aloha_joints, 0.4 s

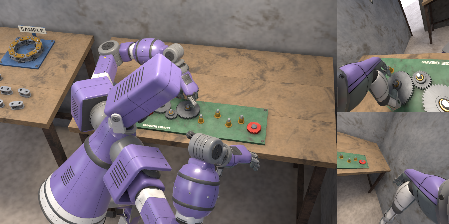R joints 83 103 9 118 111 -101 30, 320 -365 306, 0 0 -100, 100 0 0, 96, tips 15 -12 123, 21 106 124, 4 106 125, -13 107 122. L joints 110 63 -66 116 108 -71 -33, 446 153 57, -1 0 -100, -12 99 0, 26, tips 16 -19 106, 16 -76 108, 6 -43 72, -10 -41 63. Torso joints 296. Base. Camera -134 -956 1390, 27 61 -74, 88 -47 -6
[1.922, 1.105, -1.160, 2.023, 1.893, -1.238, -0.573, 0.27, 0.016, -0.019, 0.106, 0.016, -0.076, 0.108, 0.006, -0.043, 0.072, -0.010, -0.041, 0.063, 1.450, 1.802, 0.154, 2.060, 1.945, -1.767, 0.521, 1.00, 0.015, -0.012, 0.123, 0.021, 0.106, 0.124, 0.004, 0.106, 0.125, -0.013, 0.107, 0.122, 0.296, 0.000, 0.000, 0.000]

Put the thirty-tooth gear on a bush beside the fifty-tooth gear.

[1.921, 1.303, -1.140, 1.979, 1.940, -1.222, -0.601, 0.27, 0.016, -0.019, 0.106, 0.016, -0.075, 0.108, 0.006, -0.043, 0.074, -0.010, -0.041, 0.065, 1.454, 1.797, 0.149, 2.062, 1.941, -1.769, 0.522, 1.00, 0.015, -0.012, 0.123, 0.021, 0.106, 0.124, 0.004, 0.106, 0.125, -0.013, 0.107, 0.122, 0.297, 0.000, 0.000, 0.000]
